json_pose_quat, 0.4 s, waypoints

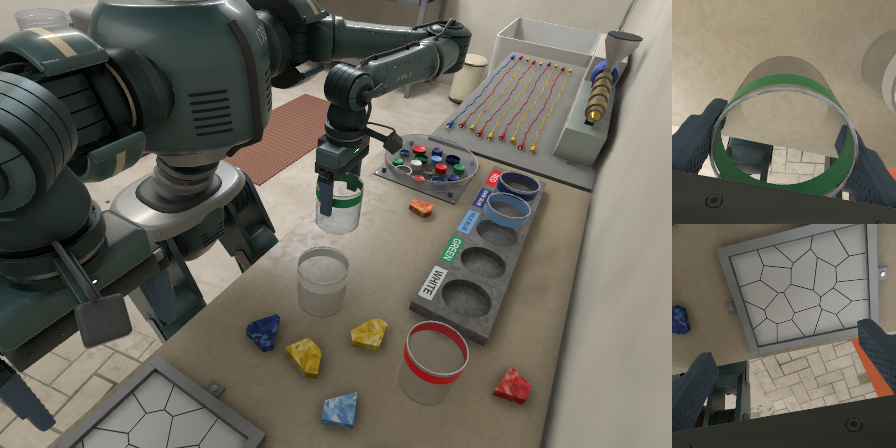R 305 -373 257, 0 0 -100, 1 -100 0, 110. L 265 99 137, 0 1 -100, 1 -100 -1, 86. Base. Camera 559 -448 585, -37 68 -64, 85 53 7
{"right": {"position": [0.305, -0.373, 0.257], "rotation": [0.000, 1.000, 0.005, 0.000], "gripper": 0.110}, "left": {"position": [0.265, 0.099, 0.137], "rotation": [0.005, -1.000, -0.004, -0.002], "gripper": 0.086}, "base": [0.000, 0.000, 0.000]}

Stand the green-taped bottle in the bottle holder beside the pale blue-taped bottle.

{"left": {"position": [0.322, 0.125, 0.189], "rotation": [0.003, -1.000, -0.004, 0.002], "gripper": 0.083}}
